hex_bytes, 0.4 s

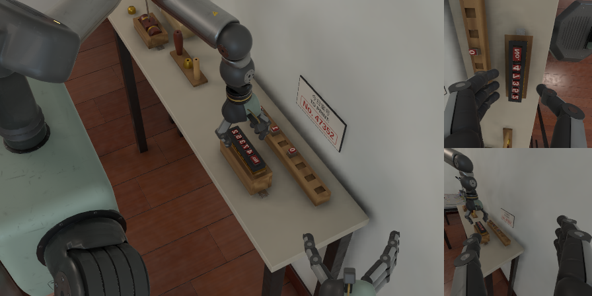R 219 847 477, 21 7 97, 96 -20 -19, 126, tips 0 -75 145, 23 74 147, 0 74 147, -23 74 147. L 41 1028 890, 7 100 4, -89 8 -44, 65, tips 0 42 145, 23 -41 147, 0 -41 147, -23 -41 147. Base. Camera 1989, -1 77 64, 100 1 0

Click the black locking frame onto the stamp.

8008008008008008000008008008008008008008008008008008008007C09EC5A5A3D8349E0733800800800800800800800800800800800800800800800
